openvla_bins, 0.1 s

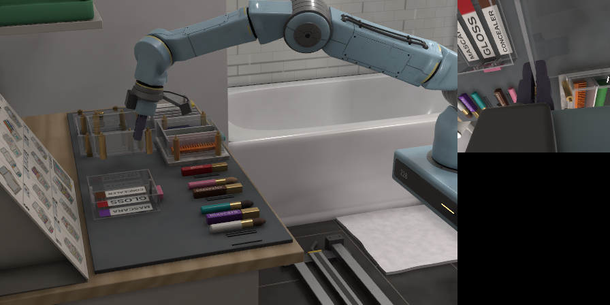R -205 -42 1498, -26 92 30, -27 -37 89, 3. Base. Camera 665, -1 -92 -39

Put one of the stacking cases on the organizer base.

141 119 134 128 128 128 0 128 128 128
